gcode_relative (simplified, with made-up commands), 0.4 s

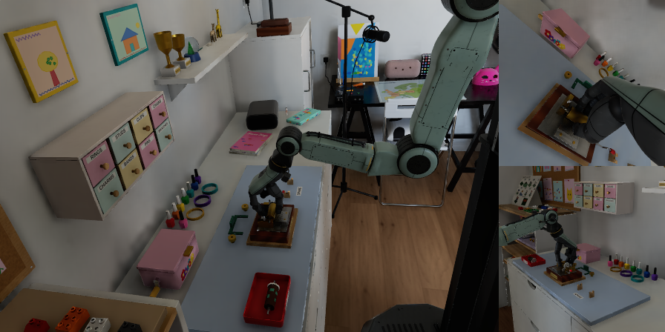R 565 -79 941, -20 -2 -98, 96 -20 -19, 23, tips 19 35 148, 31 76 150, 8 77 149, -13 51 68. Camera 500 873 1658, 11 -86 -49, -99 -5 -12

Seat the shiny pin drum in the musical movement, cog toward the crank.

G91 G1 X-0.4 Y-1.6 Z-5.2 A4.3 B-0.8 C-0.1 S8.0
